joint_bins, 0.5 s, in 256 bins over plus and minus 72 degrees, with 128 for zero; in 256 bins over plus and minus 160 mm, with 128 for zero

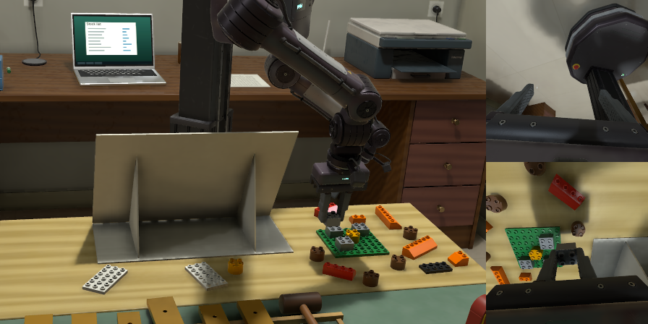R joints 72 69 -110 110 -58 -8 -2, 325 -287 837, -11 14 -98, -77 -63 0, 30. L joints -12 -2 29 73 9 -91 -28, 185 349 643, -46 -19 -87, 21 -97 10, 110. Torso joints 812. Base. Camera 642 -1711 1472, -33 88 -34, 93 37 6

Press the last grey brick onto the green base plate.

123 95 135 102 127 132 143 0 128 128 128 128 128 128 128 255 128 128 128 128
